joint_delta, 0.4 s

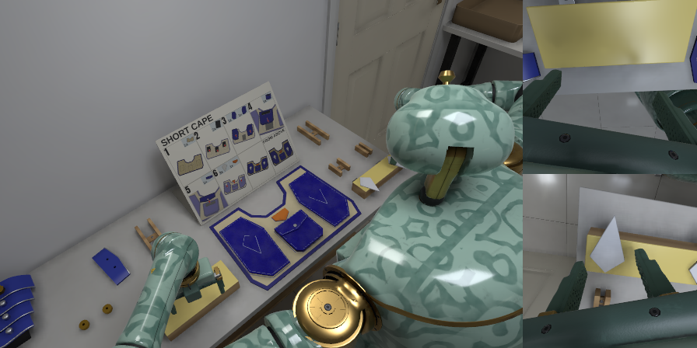R joints 89 86 -95 121 109 -92 42, 373 -406 877, 0 0 -100, -38 93 0, 58. L joints 100 81 -98 128 117 -101 62, 371 358 915, -1 0 -100, -27 -96 0, 110. Torso joints 284. Base. Camera -51 420 1746, 56 -38 -74, -63 -78 -8

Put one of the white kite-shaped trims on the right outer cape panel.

R498505501496501496488500 L500500500500500500500500
